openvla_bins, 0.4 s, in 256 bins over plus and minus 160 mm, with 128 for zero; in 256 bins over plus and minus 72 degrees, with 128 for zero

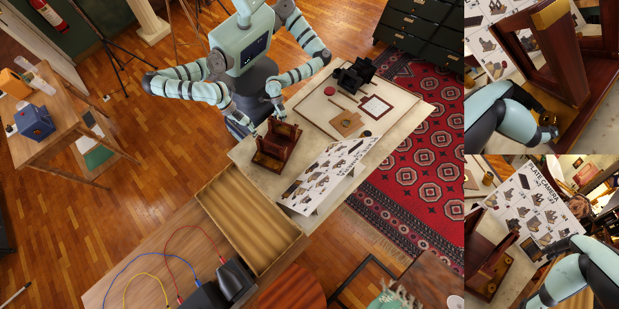R 58 -109 870, 20 40 89, 75 52 -40, 81, tips 13 -10 103, 18 89 104, 3 90 105. L 250 -175 1135, -4 59 81, -62 -65 44, 10, tips 13 -24 105, 12 -56 105, 5 -38 53. Base. Camera 1037, -20 -40 -89

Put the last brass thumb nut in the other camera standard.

128 128 128 128 128 128 255 128 128 128 128 128 128 128 128 128 128 127 126 128 128 128 36 127 140 131 126 116 131 128 128 128 128 128 128
